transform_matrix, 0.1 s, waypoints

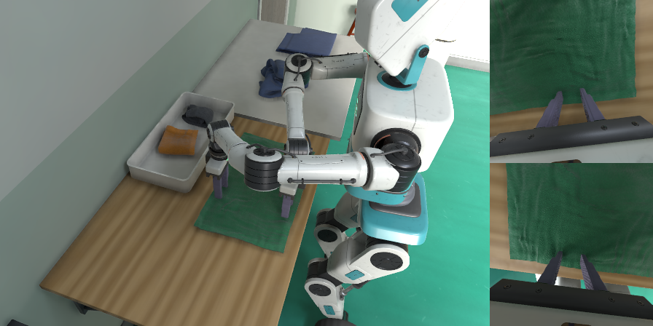R 288 140 807, 0 0 -100, -7 -100 0, 45. L 519 125 807, -1 0 -100, 6 100 0, 44. Base. Camera 242 941 1788, 17 -69 -70, -96 -26 3
right matrix: 0.998 -0.066 -0.001 0.288 -0.066 -0.998 -0.001 0.140 -0.001 0.001 -1.000 0.807; gripper: 0.045
left matrix: -0.998 0.062 -0.005 0.519 0.062 0.998 -0.001 0.125 0.005 -0.001 -1.000 0.807; gripper: 0.044
base: 0.000 0.000 0.000

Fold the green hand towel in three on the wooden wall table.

right matrix: 0.998 -0.062 0.000 0.288 -0.062 -0.998 0.004 0.140 0.000 -0.004 -1.000 0.792; gripper: 0.037
left matrix: -0.998 0.070 0.001 0.519 0.070 0.998 0.001 0.125 -0.001 0.001 -1.000 0.792; gripper: 0.037
